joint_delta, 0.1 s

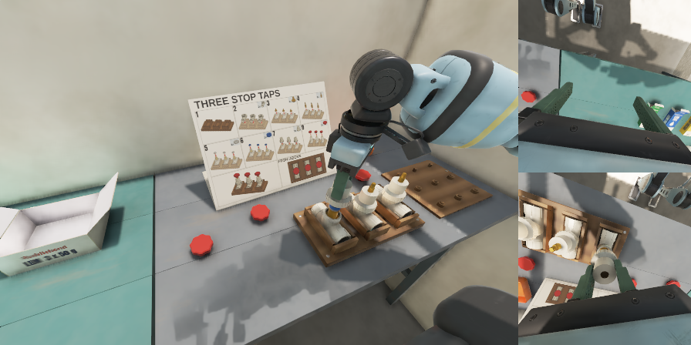R joints 129 63 -80 117 101 -103 25, 445 -307 957, 0 0 -100, -50 86 0, 35. L joints 141 64 -80 134 -65 103 -106, 349 260 995, 0 0 -100, 0 100 0, 110. Torso joints 332. Base. Camera 218 -32 1245, 73 -29 -62, -37 -93 0

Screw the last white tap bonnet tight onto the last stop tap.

R469508490514472528499466 L500500500500500500501500 B500500500
